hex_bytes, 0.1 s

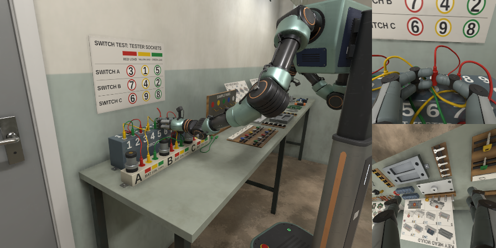R 629 196 1421, -11 89 44, -78 19 -59, 126, tips 0 -75 146, 12 74 147, -12 74 147. L -120 267 993, -81 0 58, 58 1 81, 5, tips 0 12 130, 12 -10 131, -12 -10 131. Base. Camera 420, 0 28 96, 100 -1 0

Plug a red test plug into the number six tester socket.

8008008008008008000008008008008008008008008008007D47FC805800800800FFF800800800800800800800800800800800800
